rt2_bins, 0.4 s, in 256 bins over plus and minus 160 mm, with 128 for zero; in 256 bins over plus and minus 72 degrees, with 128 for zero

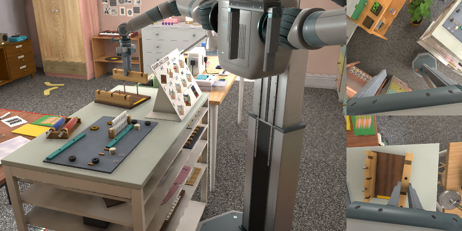R 271 -846 143, 0 0 -100, -83 -55 0, 22. L 384 418 496, 0 0 -100, 0 -100 0, 128. Base. Camera 923 1087 698, -41 -83 -38, -89 45 -2

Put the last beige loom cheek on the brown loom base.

0 128 128 122 128 128 128 255 128 128 128 128 128 128 0 128 128 128
